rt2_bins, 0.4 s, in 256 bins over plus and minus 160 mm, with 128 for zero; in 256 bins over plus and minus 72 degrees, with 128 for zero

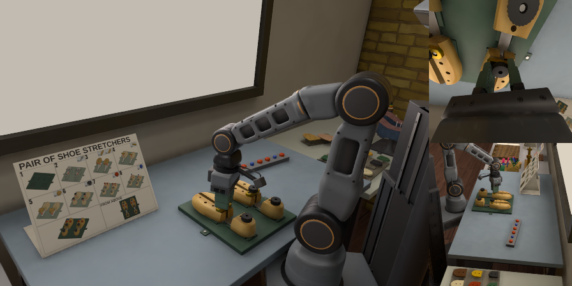R 300 -123 76, 0 0 -100, 31 95 0, 28. Base. Camera 306 690 600, 3 -92 -40, -100 -6 5

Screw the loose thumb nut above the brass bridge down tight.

0 128 128 128 128 128 131 139 128 128 128
